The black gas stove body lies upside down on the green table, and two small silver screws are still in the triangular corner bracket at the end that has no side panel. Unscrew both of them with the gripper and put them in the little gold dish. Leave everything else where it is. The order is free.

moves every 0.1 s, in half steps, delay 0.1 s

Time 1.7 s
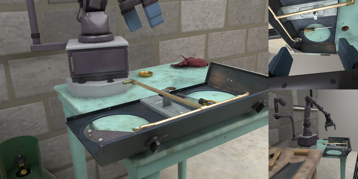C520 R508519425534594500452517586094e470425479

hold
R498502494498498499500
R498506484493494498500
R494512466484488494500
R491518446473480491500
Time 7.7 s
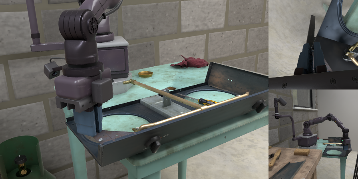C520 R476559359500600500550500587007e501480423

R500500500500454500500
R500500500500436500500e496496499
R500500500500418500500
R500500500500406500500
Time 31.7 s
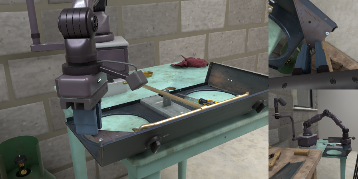C520 R476559359500600500468500405012e483468421

R500500500500602500500e523510502
R500500500500600500500e523510502
R500500500500600500500e521510502
R500500500500602500500e521512502
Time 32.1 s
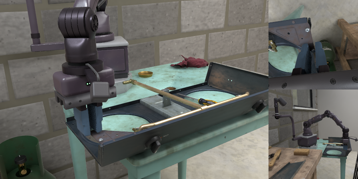C520 R476558359500600500411500455012e489470422

R500500500500602500500e521512502
R500500500500602500500e520512503
R500500500500602500500e520514503
R500500500500600500500
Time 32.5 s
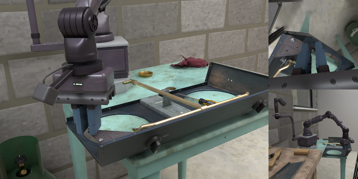C520 R476559359500600500405500531012e493473422

R500500500500600500500
R500502500500602500500
R500500500500602500500
R500500500500602500500e520516503
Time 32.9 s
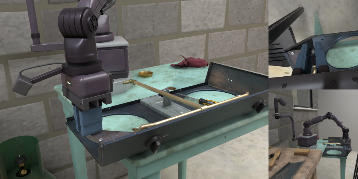C520 R476559359500600500454500589012e497476423

R500500500500602500500e520518503
R501500502500602500500e516516504
R500500500500602500500
R500500500500600500500
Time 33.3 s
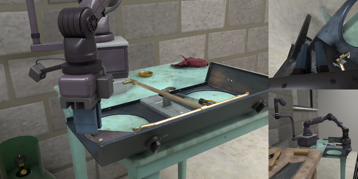C520 R476559359500600500530500595012e501479423

R500500500500600500500
R500500500500600500500
R500500500500590500500e513518502
R500500500500576500500
